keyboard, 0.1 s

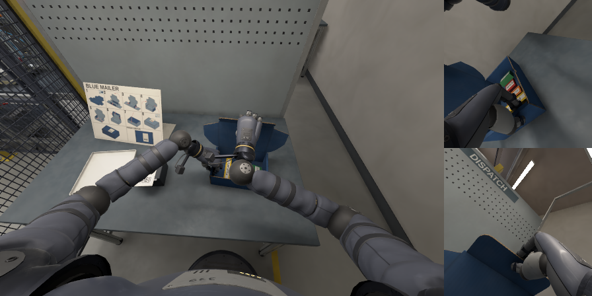R 86 394 449, 19 48 86, 8 -88 47, 0, tips 14 38 125, 17 51 125, 4 53 124, -12 53 122, -28 58 110. L -41 615 373, 2 99 14, -99 0 15, 4, tips 15 -35 124, 23 -54 125, 7 -54 125, -10 -41 57, -21 -40 52. Base. Head 4 51. Camera 679, 0 78 63, 100 0 0

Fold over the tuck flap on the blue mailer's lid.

R> a1 f8 s7 i5 l1 L> x4
